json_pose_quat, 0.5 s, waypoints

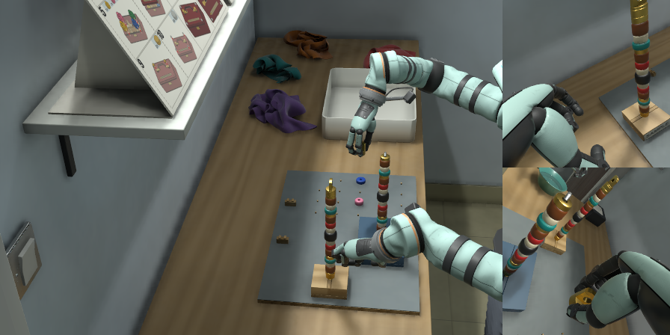R 557 -91 229, 1 -2 -100, 55 84 -1, 14, tips 13 24 105, 18 50 106, 3 52 105. L 544 295 196, -1 -42 -91, -100 2 0, 29, tips 13 -11 91, 13 -68 91, 5 -37 62. Base. Camera 516 1463 1176, 17 -83 -54, -98 -16 -5
{"right": {"position": [0.557, -0.091, 0.229], "rotation": [0.010, 0.285, 0.958, -0.007], "gripper": 0.014, "thumb": [0.013, 0.024, 0.105], "index": [0.018, 0.050, 0.106], "middle": [0.003, 0.052, 0.105]}, "left": {"position": [0.544, 0.295, 0.196], "rotation": [0.153, 0.683, -0.698, 0.152], "gripper": 0.029, "thumb": [0.013, -0.011, 0.091], "index": [0.013, -0.068, 0.091], "middle": [0.005, -0.037, 0.062]}, "base": [0.000, 0.000, 0.000]}

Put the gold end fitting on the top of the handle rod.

{"right": {"position": [0.517, -0.018, 0.304], "rotation": [0.005, 0.332, 0.943, -0.003], "gripper": 0.000, "thumb": [0.015, 0.036, 0.102], "index": [0.017, 0.042, 0.103], "middle": [0.003, 0.048, 0.104]}, "left": {"index": [0.013, -0.067, 0.091]}}
